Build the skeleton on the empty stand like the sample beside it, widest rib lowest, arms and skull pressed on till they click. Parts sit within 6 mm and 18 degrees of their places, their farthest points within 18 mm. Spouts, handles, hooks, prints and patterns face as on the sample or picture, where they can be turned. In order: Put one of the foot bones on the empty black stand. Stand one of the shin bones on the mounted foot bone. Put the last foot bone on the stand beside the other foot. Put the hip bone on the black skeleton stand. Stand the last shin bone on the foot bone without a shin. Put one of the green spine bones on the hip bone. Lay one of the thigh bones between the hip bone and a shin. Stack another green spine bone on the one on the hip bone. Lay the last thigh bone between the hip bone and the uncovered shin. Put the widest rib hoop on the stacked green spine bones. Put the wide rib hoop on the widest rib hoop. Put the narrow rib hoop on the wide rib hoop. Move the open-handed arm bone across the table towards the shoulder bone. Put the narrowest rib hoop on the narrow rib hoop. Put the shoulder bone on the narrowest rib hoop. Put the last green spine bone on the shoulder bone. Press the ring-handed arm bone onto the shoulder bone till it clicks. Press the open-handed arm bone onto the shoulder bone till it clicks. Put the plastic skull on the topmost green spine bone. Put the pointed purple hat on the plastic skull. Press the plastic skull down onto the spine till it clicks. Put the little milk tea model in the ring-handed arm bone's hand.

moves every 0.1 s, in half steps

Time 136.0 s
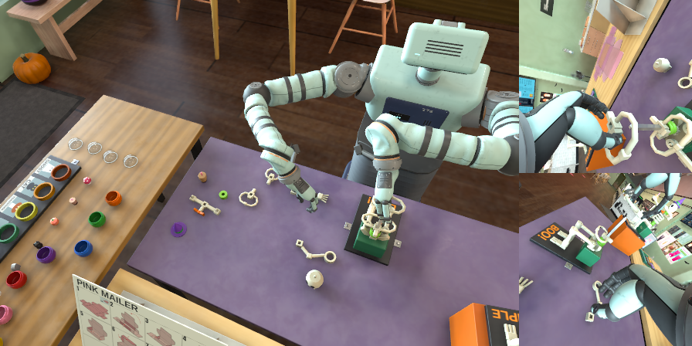C556 R517736381501600500572500431021t513523605i518557606m504556605e483704465 L567708359536592483532505594039t514483605i519432606m503429605e633670372

hold
hold
hold
hold
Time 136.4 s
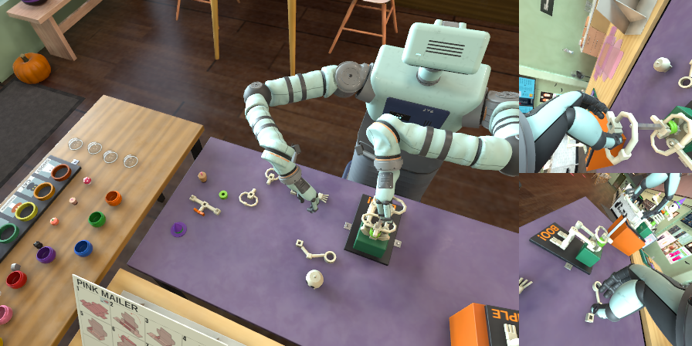C556 R517736381501600500572500431021t513523605i518557606m504556605e483704465 L567708359536592483532505594039t514483605i519432606m503429605e633670372

hold
hold
L503506503498500501500
L502516506496498501500
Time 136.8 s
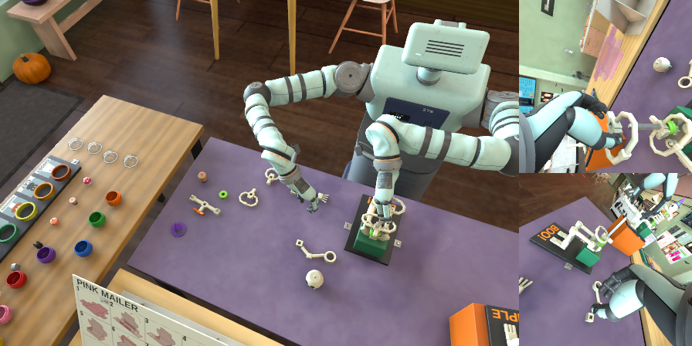C556 R517736381501600500572500431021t513523605i518557606m504556605e483704465 L567709359535592482532506594039t514483605i519432606m503429605e632670372

L500518506
L500518506498498501500
L502512506498500501500
L503506503
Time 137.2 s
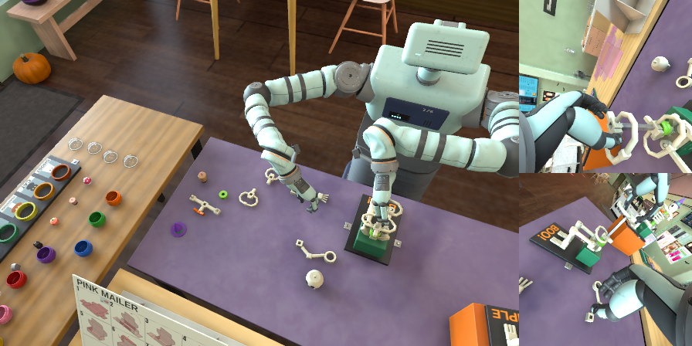C556 R517736381501600500572500431021t513523605i518557606m504556605e483704465 L567713360535592481531507595039t514483605i519432606m503429605e632671372

L504504500
L503506501
L503506501
L503508501
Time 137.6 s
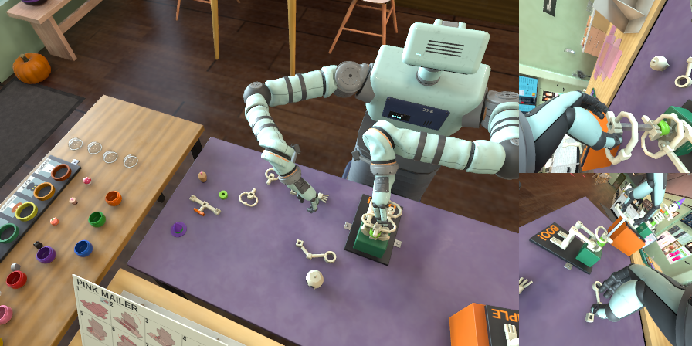C556 R517736381501600500572500431021t513523605i518557606m504556605e483704465 L567715360535592481532507595039t514483605i519432606m503429605e631672371

L503512501
L503518503
L503532501
L503544501e493540488
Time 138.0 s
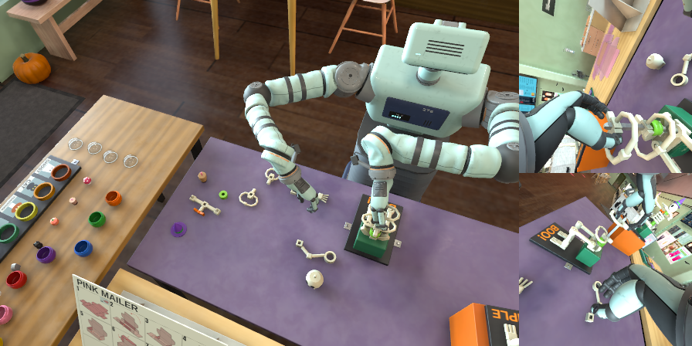C556 R517736381501600500572500431021t513523605i518557606m504556605e483704465 L567720360535592481532507595040t514483605i519432606m503429605e631675370

L503548501e495542487
L503548501e494540490
L503540501e495536491
L503528501e495530493
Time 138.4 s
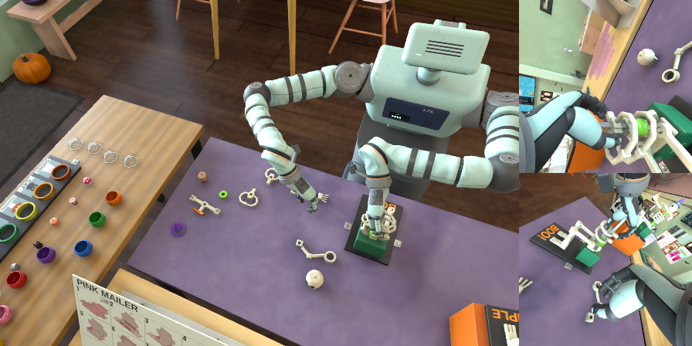C556 R517736381501600500572500431021t513523605i518557606m504556605e483704465 L566731360535592481532507595040t513483605i519432606m503429605e630682368

L504518500
L503510501
hold
hold
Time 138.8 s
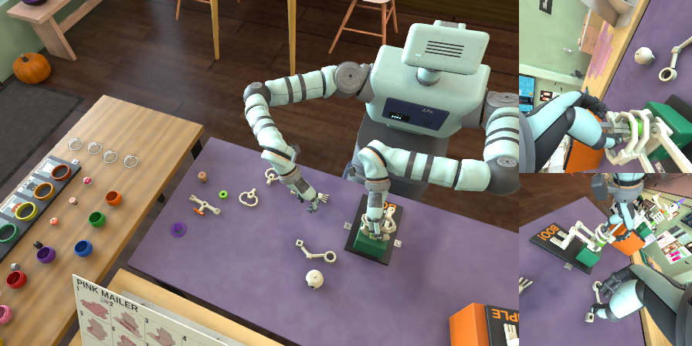C556 R517736381501600500572500431021t513523605i518557606m504556605e483704465 L566734360535592481532507595040t513483605i519432606m503429605e630685367

hold
L504498499t500500499i500506500
Lt500499500i500500501
L501496497t500501500i500499500m500499500
L501494497i500498500m500498500
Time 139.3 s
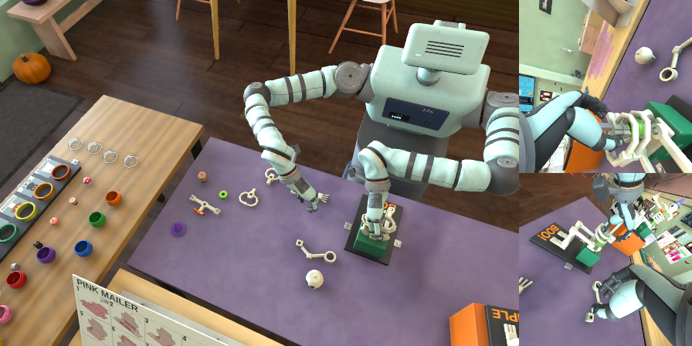C556 R517736381501600500572500431021t513523605i518557606m504556605e483704465 L566734359535592481532507595043t513486605i519431606m503429605e630685367

L507482495t500501500i500497499m500497500
L512466491t500501500i500496500m500496500
L523450482501510504500t500510499i500492499m500492500
L536440476502522506500t500510499i499495499m500495500
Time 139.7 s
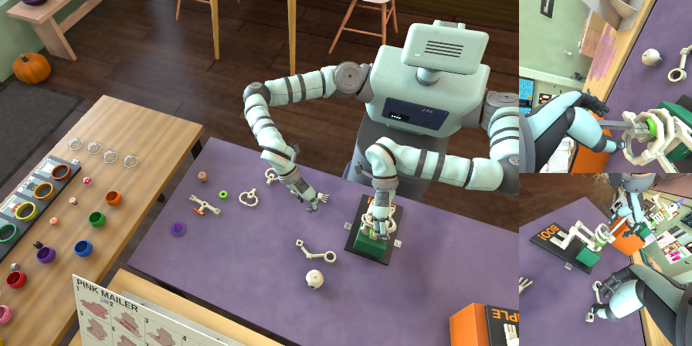C556 R517736381501600500572500431021t513523605i518557606m504556605e483704465 L569726356532592480537507593056t513492605i519425606m503422605e634682366

L542440471505528507500t500507499i499498499m500498500
L545442468507532508500i499502500m500502500e578534470
L544446468507534508500t499500500m500504500e578540474
L542450469507534508500i500501500e570538482
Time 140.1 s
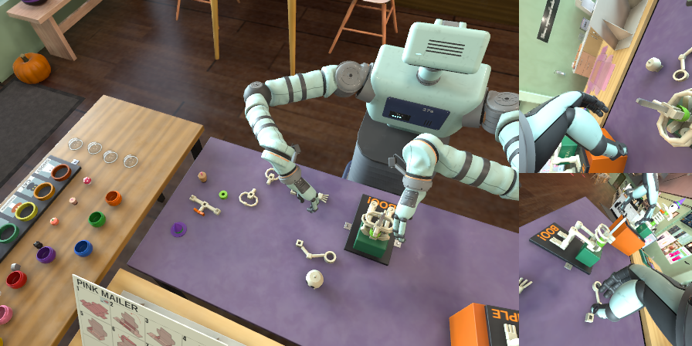C556 R517736381501600500572500431021t513523605i518557606m504556605e483704465 L578714349521595478558506581059t513496604i518426605m503424605e652687360

L539454472507534506500e563536486
L539454472507534506500e557534491
L538456470508534505500
L536458471508536505500
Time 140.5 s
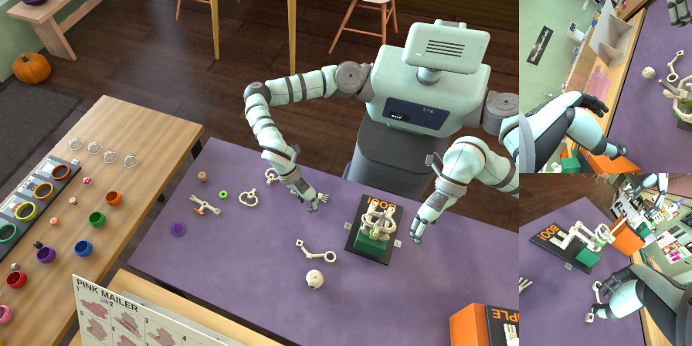C556 R517736381501600500572500431021t513523605i518557606m504556605e483704465 L586705342511597480577504563058t512496604i518426605m503425605e665693358

L537460473508536505500
L537460473510534503500
L535460474510534503500
L534460472510534503500
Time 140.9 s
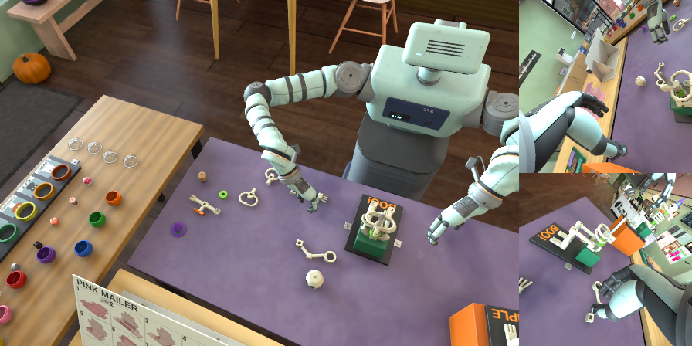C556 R517736381501600500572500431021t513523605i518557606m504556605e483704465 L593696336503599486591503541058t512496604i518426605m503425605e672696358

L538458470510534503500
L538456470509534501500
L539454468511536500500
L541452467510534498500
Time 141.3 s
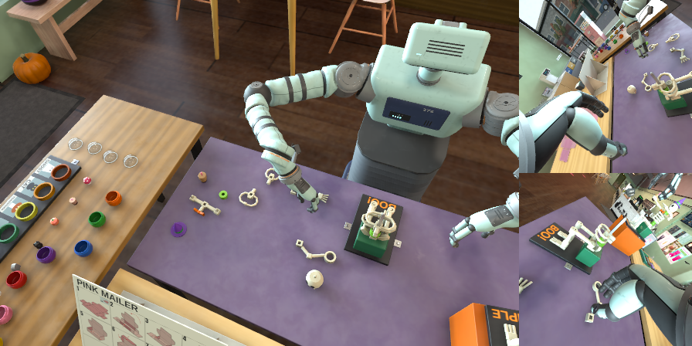C556 R517736381501600500572500431021t513523605i518557606m504556605e483704465 L601687328499600494599502515058t512496604i518426605m503425605e673693358

L541452467508532499500
L539452468506528500500
L535458474506520498500
L527468481503512497500
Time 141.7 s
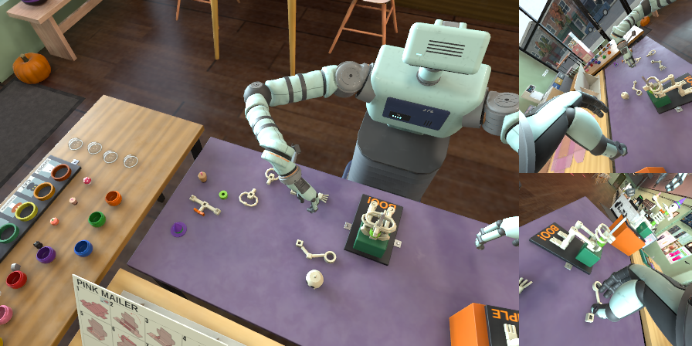C556 R517736380501600500572500431021t513523605i518557606m504556605e483704465 L609678322499600499600501497058t512496604i518426605m503425605e668683360

L517480489501506497500
L507490497
L504494500500500500500
hold
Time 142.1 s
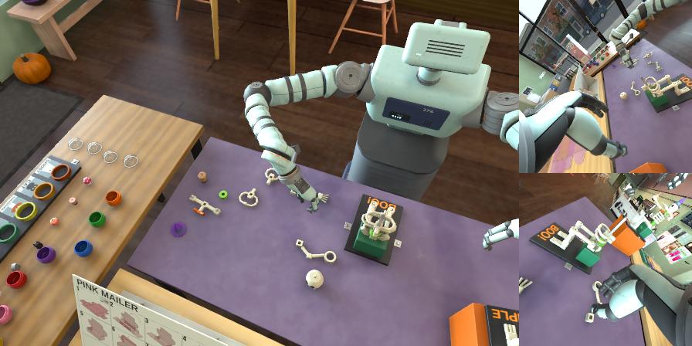C556 R517736381501600500572500431021t513523605i518557606m504556605e483704465 L611676320500600500600500494058t512496604i518426605m503425605e665679361

hold
L501498504
hold
B501494500
B503484500
B506473500
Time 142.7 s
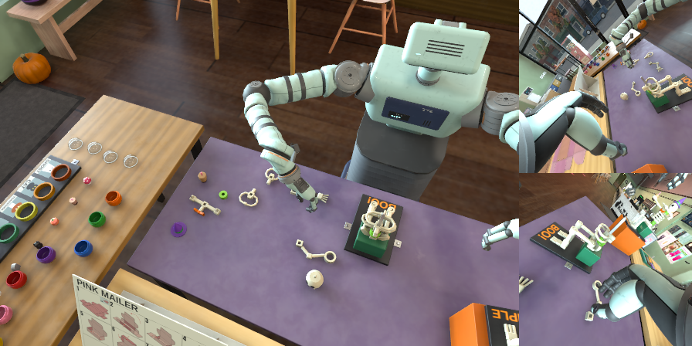C556 R515736381500600500572500431021t513523605i518557606m504556605e479704466 L609676321499600501600501494058t512496604i518426605m503425605e662679362

B508462500
B509453500
B511446500
B512441500
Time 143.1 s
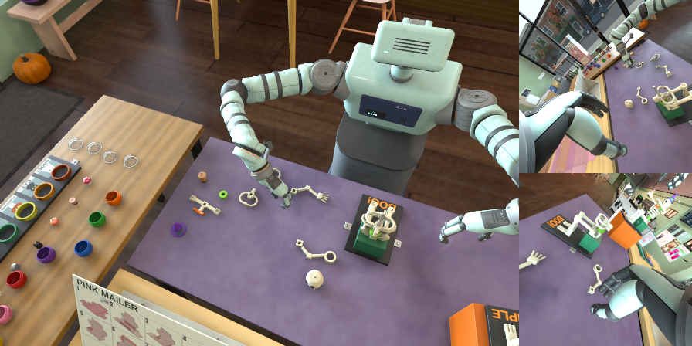C556 R494736386501600500572500431021t513523605i518557606m504556605e460704470 L588676325500600500600500494058t512496604i518426605m503425605e642679366

B512438501
B513437501
B513438500
B512441500
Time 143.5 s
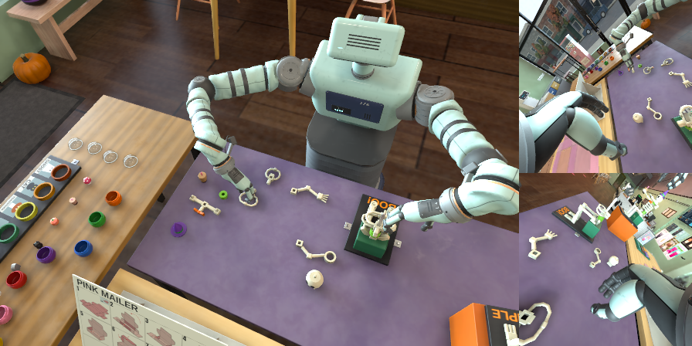C556 R467736391501600500572500431021t513523605i518557606m504556605e432704476 L560676331500600500600500494058t512496604i518426605m503425605e615679372

B510447500
B509454500
B508463500
B505473500
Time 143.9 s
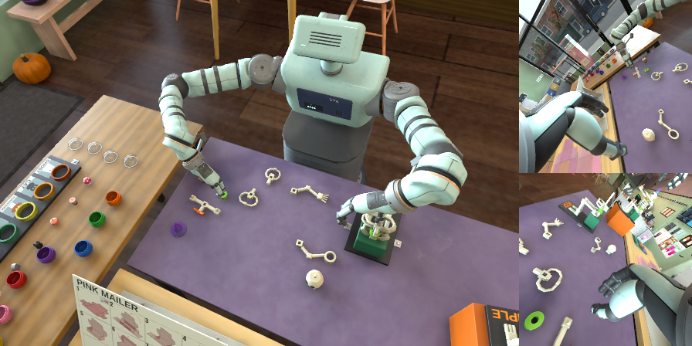C556 R447736396501600500572499431021t513523605i518557606m504556605e411704480 L541676336500600500600500494058t512496604i518426605m503425605e595679377

B503484500
hold
hold
hold
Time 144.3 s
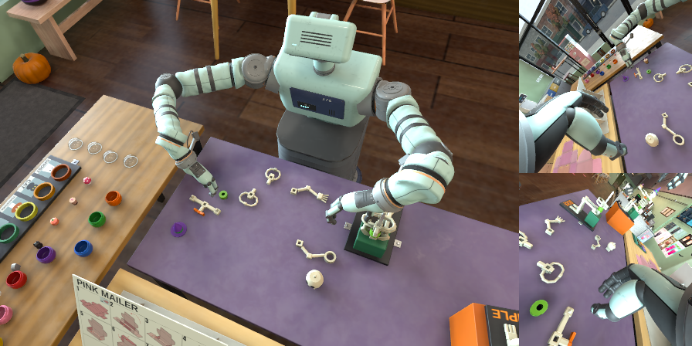C556 R442736397501600500572500431021t513523605i518557606m504556605e407704481 L535676337500600500600500494058t512496604i518426605m503425605e591679377

hold
hold
hold
hold
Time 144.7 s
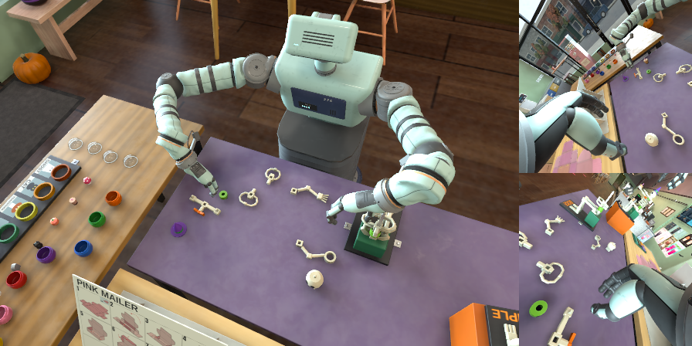C556 R442736397501600500572500431021t513523605i518557606m504556605e407704481 L535676337500600500600500494058t512496604i518426605m503425605e591679377

hold
L489508511498504501500
L471520520498510501500
L457530527498516501500
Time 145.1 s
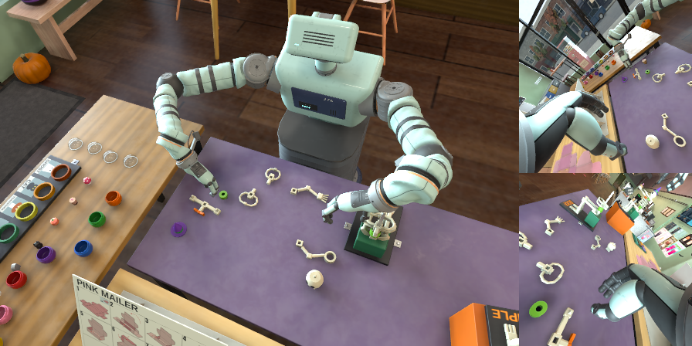C556 R442736397501600500572500431021t513523605i518557606m504556605e407704481 L533678339500600499600500491058t512496604i518426605m503425605e590682377

L447538535496522501500
L440546540494528502500
L438548541493532503500
L443546541493534505500
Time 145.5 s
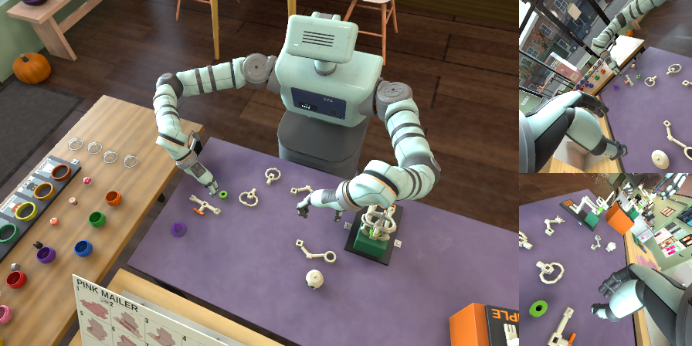C556 R442736397501600500572500431021t513523605i518557606m504556605e407704481 L519689346498600495596500470058t512496604i518426605m503425605e585690375

L447544541495534504500
L453542539495534504500
L457542538495534504500
L461542538495534504500
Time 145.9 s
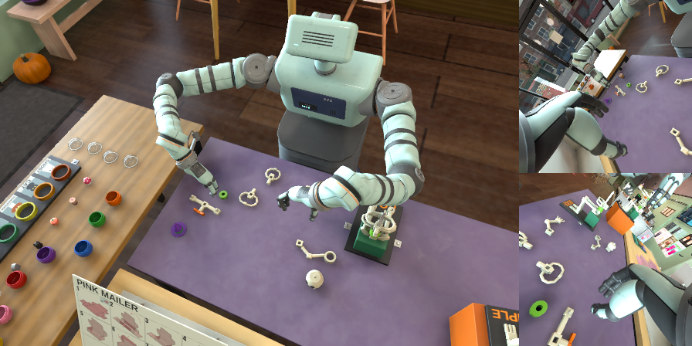C556 R442736397501600500572500431021t513523605i518557606m504556605e407704481 L508699355494599492584501446058t512496604i518426605m503425605e577699375

L464540540496534506500
L467540538496534506500
L469538537496534506500e461540511
L470538539496534506500
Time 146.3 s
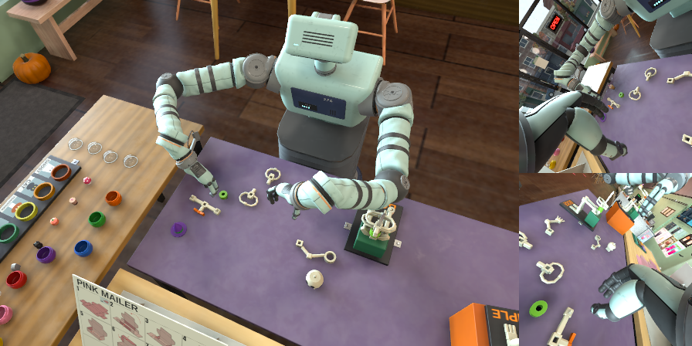C556 R442736397501600500572500431021t513523605i518557606m504556605e407704481 L499708363487599491567502426058t512496604i518426605m503425605e570707376

L472540539496534506500
L474540538497532508500
L476540539498532507500
L477540541498534507500
